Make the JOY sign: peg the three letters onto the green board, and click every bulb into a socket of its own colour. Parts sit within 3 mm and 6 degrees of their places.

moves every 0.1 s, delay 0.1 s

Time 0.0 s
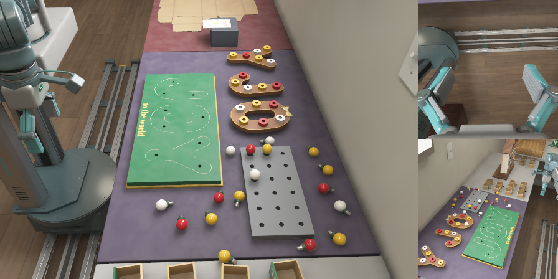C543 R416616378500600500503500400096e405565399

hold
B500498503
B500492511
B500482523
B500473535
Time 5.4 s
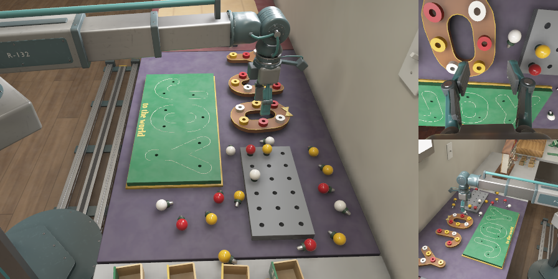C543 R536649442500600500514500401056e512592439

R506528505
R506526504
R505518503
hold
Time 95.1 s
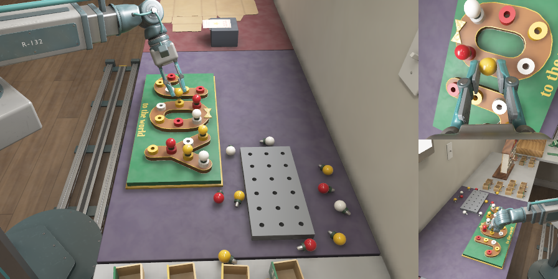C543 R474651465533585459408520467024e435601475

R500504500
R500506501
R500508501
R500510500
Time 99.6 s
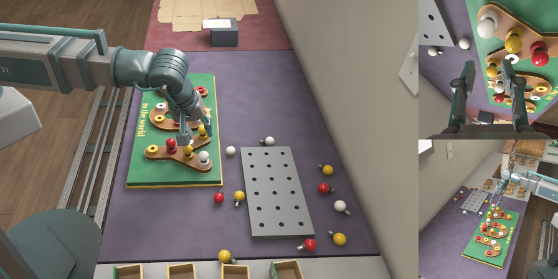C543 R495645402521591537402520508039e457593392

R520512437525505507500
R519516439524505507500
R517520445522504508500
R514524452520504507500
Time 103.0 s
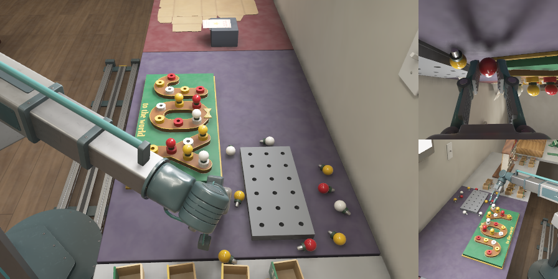C543 R504660378513575565402500520025e475614353

R490453525477501506500
R484457537474501506500
R481465546473500506500
R478476552472500507500
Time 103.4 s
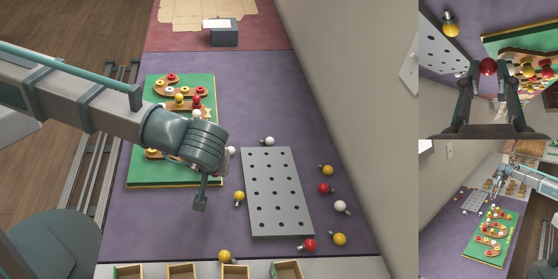C543 R500645389508591540402499521025e472593375

R477484556472500507500
R476492557473501507500
R475497558473501506500
R475502558473501506500
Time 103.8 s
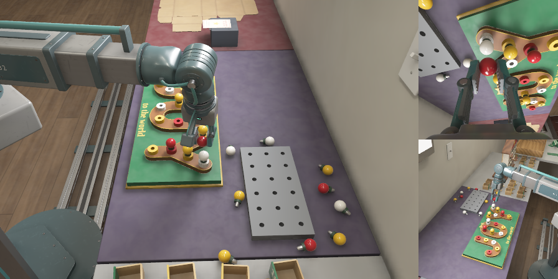C543 R492641406501599512402498522025e466586406

R475506558473500506500
R476510557473500507500
R476513556473500507500
R478516552474501506500
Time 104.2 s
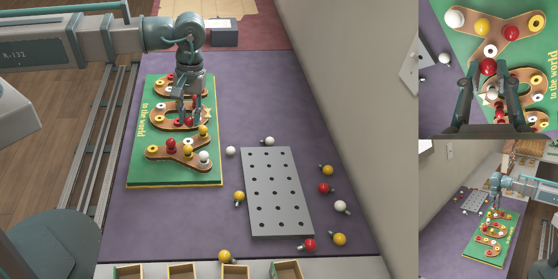C543 R484643426494598480403499523025e462590438

R480518546477501505500
R485518536482500504500
R490516525488500503500
R494511514493500502500
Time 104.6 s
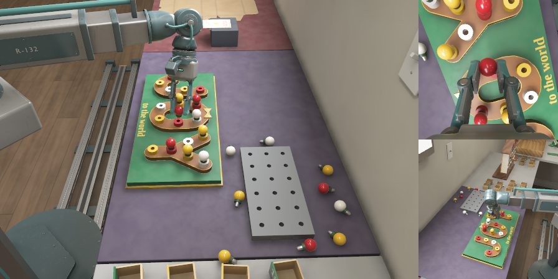C543 R477649441489588454403500523024e460599460

hold
hold
hold
R500501500499500496500
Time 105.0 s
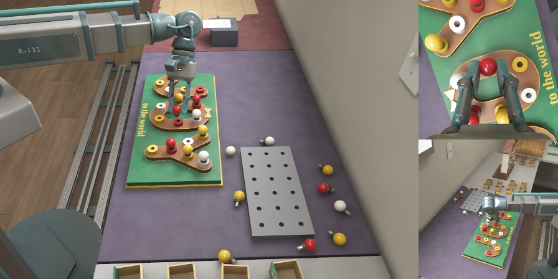C543 R476651443488586451403500524024e460601462

R500502500498500491500
R500502500497500487500
R500502500497500487500
R500501500498500491500
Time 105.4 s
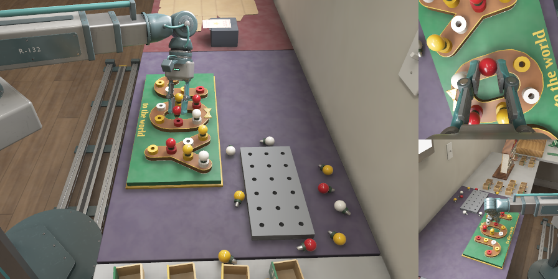C543 R476652443496586449403510524024e454601463

hold
hold
R501500500
hold
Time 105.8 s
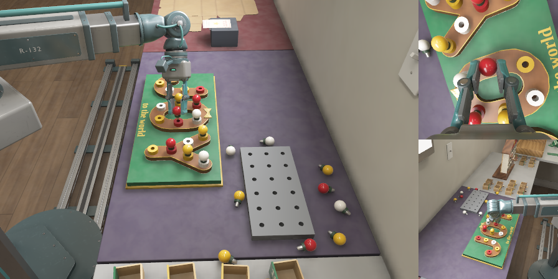C543 R476652443501585448404516523024e452602463

hold
R500501500
R500502500
R500505500
R500507500
R500509500
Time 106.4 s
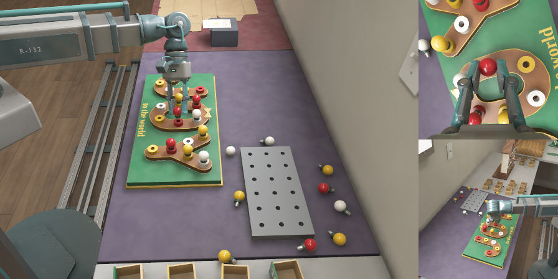C543 R476653443501585448404516523024e453603463

R500510500
R500511499
R500512498
R500511498
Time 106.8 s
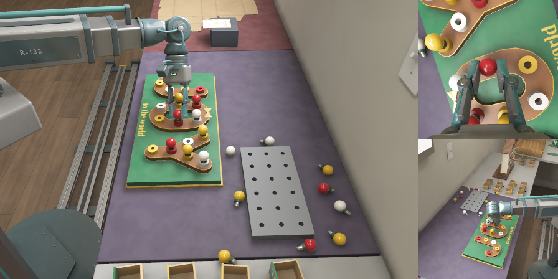C543 R476657443501585447404516523024e453606463

R500511498
R500511498
R500510498
R500507498
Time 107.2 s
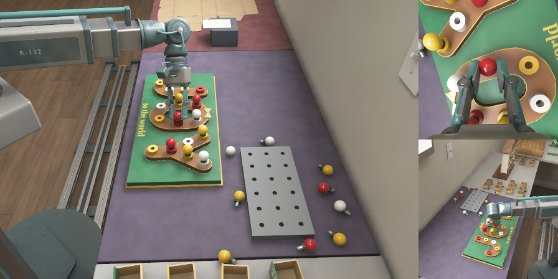C543 R476657443502585447404517523024e453606464

R500504499
R500501500
R500498500
hold
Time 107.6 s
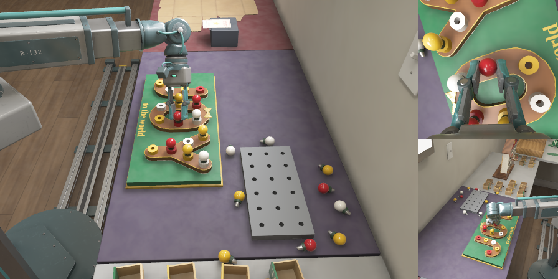C543 R476657443502585447404516523024e453606463

hold
hold
hold
R500500500500500500515
hold
